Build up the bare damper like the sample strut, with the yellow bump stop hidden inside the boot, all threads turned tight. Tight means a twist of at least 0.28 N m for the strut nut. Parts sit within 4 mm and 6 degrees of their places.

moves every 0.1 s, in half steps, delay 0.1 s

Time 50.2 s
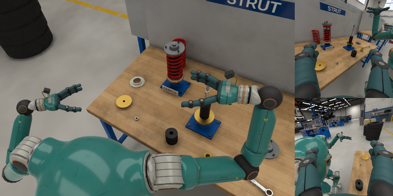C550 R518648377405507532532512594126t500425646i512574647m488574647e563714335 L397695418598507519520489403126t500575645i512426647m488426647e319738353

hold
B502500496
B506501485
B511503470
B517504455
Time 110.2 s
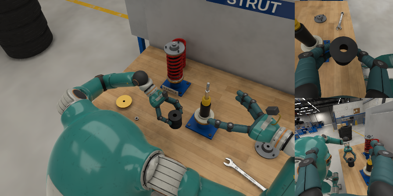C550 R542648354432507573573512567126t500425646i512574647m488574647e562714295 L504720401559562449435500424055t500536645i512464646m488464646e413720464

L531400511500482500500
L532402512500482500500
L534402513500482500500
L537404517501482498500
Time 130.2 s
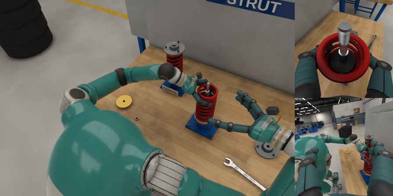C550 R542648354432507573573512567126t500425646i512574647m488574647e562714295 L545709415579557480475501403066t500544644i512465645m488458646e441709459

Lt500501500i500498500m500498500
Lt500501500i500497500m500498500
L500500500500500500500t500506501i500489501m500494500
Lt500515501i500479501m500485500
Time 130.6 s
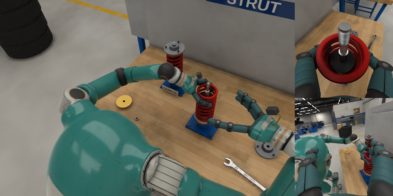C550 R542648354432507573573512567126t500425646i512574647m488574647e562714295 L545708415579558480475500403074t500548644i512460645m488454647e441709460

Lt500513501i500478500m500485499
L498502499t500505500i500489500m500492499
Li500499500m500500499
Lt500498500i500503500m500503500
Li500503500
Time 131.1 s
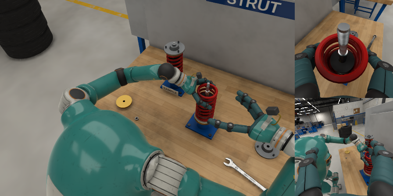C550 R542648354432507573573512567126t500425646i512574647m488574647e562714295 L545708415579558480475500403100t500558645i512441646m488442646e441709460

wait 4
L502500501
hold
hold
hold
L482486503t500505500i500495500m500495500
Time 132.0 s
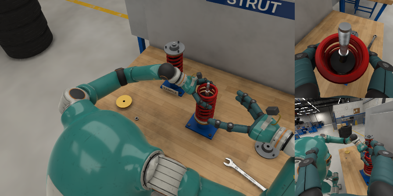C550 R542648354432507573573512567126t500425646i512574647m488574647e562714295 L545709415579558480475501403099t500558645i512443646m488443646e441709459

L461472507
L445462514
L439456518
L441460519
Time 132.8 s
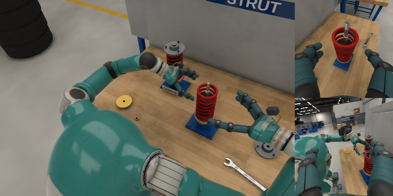C550 R542648354432507573573512567126t500425646i512574647m488574647e562714295 L525696423579558481476501403108t500563645i512438646m488438646e426703469

L419498576502494501500
L422502575502494501500
L420506574502494501500
L416510569502494501500
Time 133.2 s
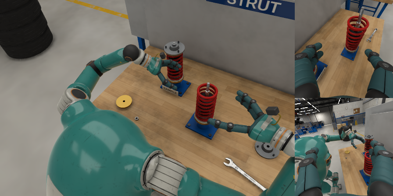C550 R542648354432507573573512567126t500425646i512574647m488574647e562714295 L507696439580558485480502402108t500563645i512438646m488438646e404703472

L413518565502494501500
L412526560502494501500e386508469
L411532554502494501500e392514458
L409536549502494501500
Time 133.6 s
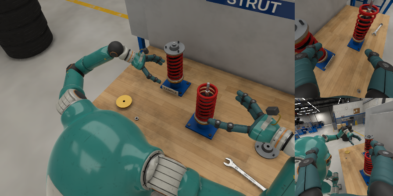C550 R542648354432507573573512567126t500425646i512574647m488574647e562714295 L489699454580559490485504401108t500563645i512438646m488438646e378703468

L408542543502492501500
L408548539502492501500
L408552535502494501500
L407556529501494503500e435544421
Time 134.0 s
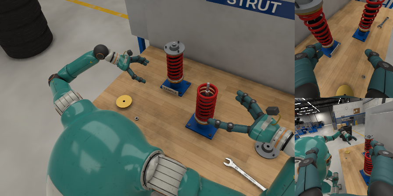C550 R542648354432507573573512567126t500425646i512574647m488574647e562714295 L469708464581559495490505401108t500563645i512438646m488438646e356707456

L408558523501492503500
L408560516501492503500
L408562507503494502500
L411566497503494502500
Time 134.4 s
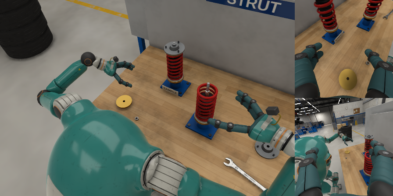C550 R542648354432507573573512567126t500425646i512574647m488574647e562714295 L448720469580560500495506400108t500563645i512438646m488438646e343717437

L414568489501494503500
L419572481501494503500
L426574476502494501500
L443574478502494501500
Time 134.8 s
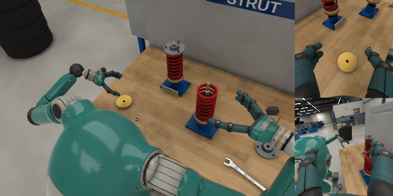C550 R542648354432507573573512567126t500425646i512574647m488574647e562714295 L429735468579561504499508400108t500563645i512438646m488438646e334723414

L463570483501494503500
L489558491501494503500
L505542496
L508522498
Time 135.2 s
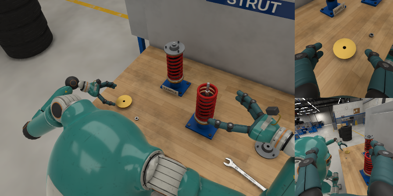C550 R542648354432507573573512567126t500425646i512574647m488574647e562714295 L421749464578561509504509400108t500563645i512438646m488438646e333727399

hold
hold
hold
L515518502
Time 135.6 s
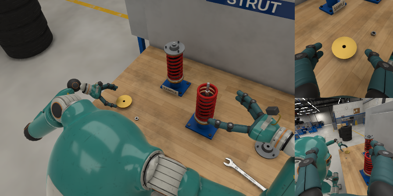C550 R542648354432507573573512567126t500425646i512574647m488574647e562714295 L422752464578562509504509400108t500563645i512438646m488438646e334728399

L530536504
L538544506500498500500
L538542506
L533536503e525526508
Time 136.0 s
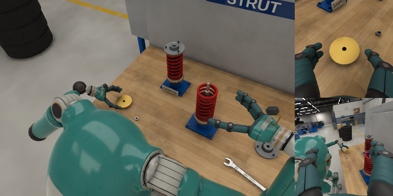C550 R542648354432507573573512567126t500425646i512574647m488574647e562714295 L428760465578561510505509401108t500563645i512438646m488438646e337731400

L526528503e522522506
L513516501
L504506500
hold
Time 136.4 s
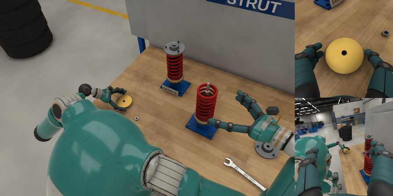C550 R542648354432507573573512567126t500425646i512574647m488574647e562714295 L433764465578561510505509401108t500563645i512438646m488438646e342736401

hold
Lt500494500m500509500
Lm500519501
Lm500518500
Lm500513500
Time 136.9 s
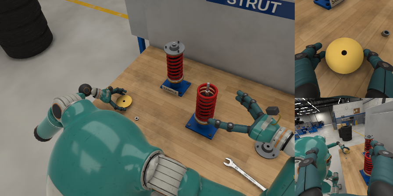C550 R542648354432507573573512567126t500425646i512574647m488574647e562714295 L433765465578562510505509401098t500558645i512438646m488449647e342736401

Lt500497500m500517498
Lt500494500m500522498
Lt500489500m500525497
Lt500484501m500525497
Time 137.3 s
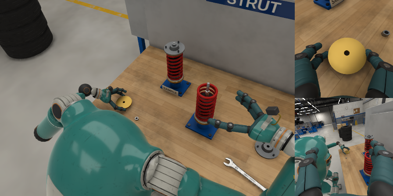C550 R542648354432507573573512567126t500425646i512574647m488574647e562714295 L433765465578562510505509401098t500562644i512438646m488456646e342736401

Lt500479501m500525496
Lt500474502
hold
hold
L500482500
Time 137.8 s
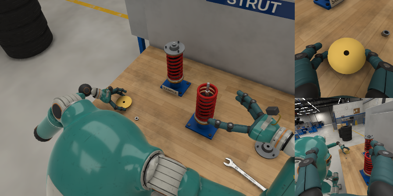C550 R542648354432507573573512567126t500425646i512574647m488574647e562714295 L433765465578562510505509401096t500559645i512438646m488454646e342736401

L500464500
L503456502500502500500
L507454504
L520442509500504500500
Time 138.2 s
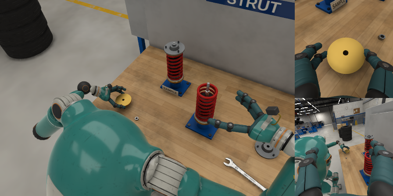C550 R542648354432507573573512567126t500425646i512574647m488574647e562714295 L433759465578562509505509401095t500558645i512438646m488453646e340734404

L536430514500506500500
L550418522500508500500e521488586
L555412525500508500500
L559410523500508500500
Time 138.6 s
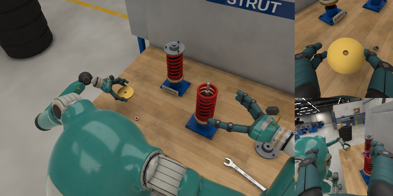C550 R542648354432507573573512567126t500425646i512574647m488574647e562714295 L440744468578562506501509400095t500558645i512438646m488453646e342731417

L559410518500508500500
L562408513501508498500
L564410505501508498500
L566412499500508500500
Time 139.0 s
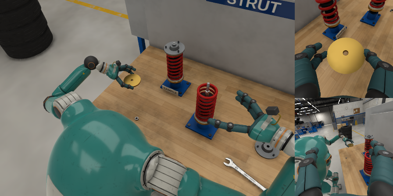C550 R542648354432507573573512567126t500425646i512574647m488574647e562714295 L453725472579562501495509401095t500558645i512438646m488453646e350724439

L567412493500508500500e560452584
L567414484500508500500
L569418477501508498500
L570420471501508498500
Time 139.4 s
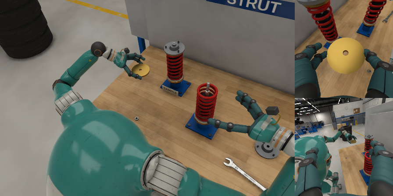C550 R542648354432507573573512567126t500425646i512574647m488574647e562714295 L468706470578562496488509401095t500558645i512438646m488453646e363713457

L570422467498508499500
L572426461498508499500
L572432452501508498500
L573440443501510498500e599464532
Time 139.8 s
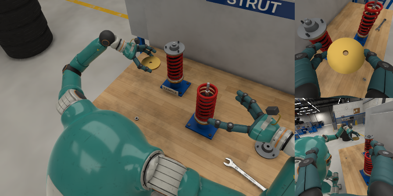C550 R542648354432507573573512567126t500425646i512574647m488574647e562714295 L483690463578562491483508402095t500558645i512438646m488453646e379700470

L572450436501510498500
L573464427501508498500
L570478420500508500500
L565490415498508499500
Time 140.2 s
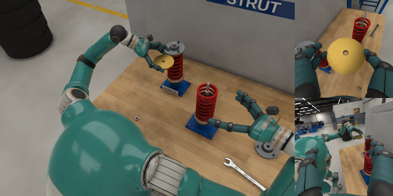C550 R542648354432507573573512567126t500425646i512574647m488574647e562714295 L499680449577562487476509403095t500558645i512438646m488453646e401692475

L563496416498508499500
L558500425501508498500
L551502437501506498500
L542504455500504500500
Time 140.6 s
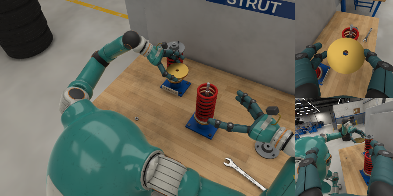C550 R542648354432507573573512567126t500425646i512574647m488574647e562714295 L512679431576562482470509405095t500558645i512438646m488453646e420689474

L532504472500504500500
L517502487
L505500496
hold
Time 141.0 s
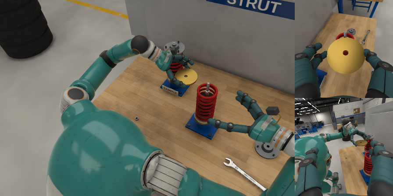C550 R542648354432507573573512567126t500425646i512574647m488574647e562714295 L519680424576562480468509406095t500558645i512438646m488453646e428689472

hold
L522498494
L546498488
L561500482
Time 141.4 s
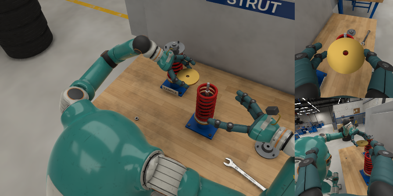C550 R542648354432507573573512567126t500425646i512574647m488574647e562714295 L523679423576562480468509406095t500558645i512438646m488453646e430688471

L564500482498500499500
L563500483
L557502485
L544504488e538502478
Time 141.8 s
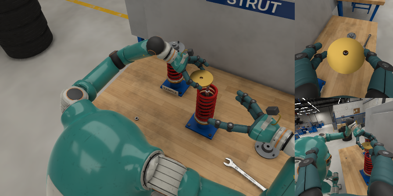C550 R542648354432507573573512567126t500425646i512574647m488574647e562714295 L536680419576562479468508406095t500558645i512438646m488453646e441687467

L530506492e525506485
L515516497
L504524500
L498526499
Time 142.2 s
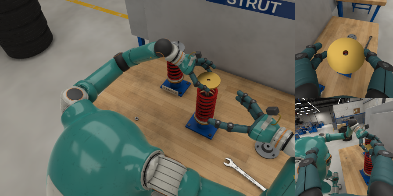C550 R542648354432507573573512567126t500425646i512574647m488574647e562714295 L542682418576562479468508406095t500558645i512438646m488453646e446688464

L498522499
hold
L499504502
hold
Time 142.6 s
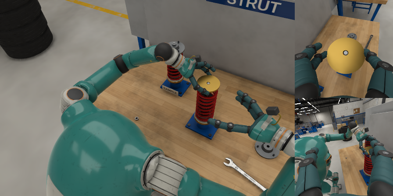C550 R542648354432507573573512567126t500425646i512574647m488574647e562714295 L542686417576561479468508406095t500558645i512438646m488453646e445691464

hold
L500514500
L500526500
L500532500499500502500
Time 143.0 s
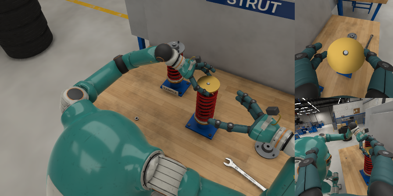C550 R542648354432507573573512567126t500425646i512574647m488574647e562714295 L542688417576561479468508406095t500558645i512438646m488453646e445691464

L500530500
L499530502
L499528502
L499516502
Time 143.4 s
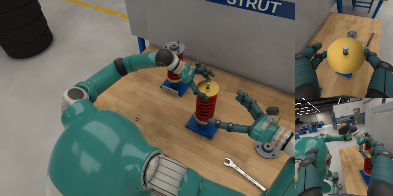C550 R542648354432507573573512567126t500425646i512574647m488574647e562714295 L542695417576562479468508406095t500558645i512438646m488453646e443696464

hold
L500500500
hold
Lt500499500m500505500
